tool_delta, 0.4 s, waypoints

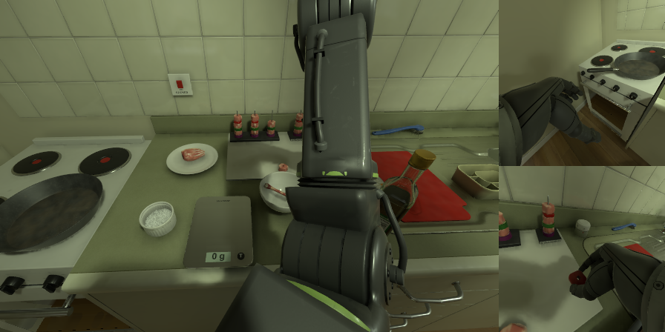R 234 418 591, -28 91 29, 72 0 70, 15, tips 12 19 104, 12 58 105, 6 37 56, -8 34 51, -18 33 46. L -502 287 -118, 17 88 44, 93 0 -37, 72, tips 13 3 104, 18 -82 105, 4 -82 105, -11 -82 102, -23 -83 89. Base. Head -58 40. Camera 498, 0 64 77, 100 0 0

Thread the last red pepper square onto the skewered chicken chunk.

R615521494500500500486t501511497i502488497m500500498r500501498l500500498 L501500500i500500500m500499500l500500500 B500500500 E500500
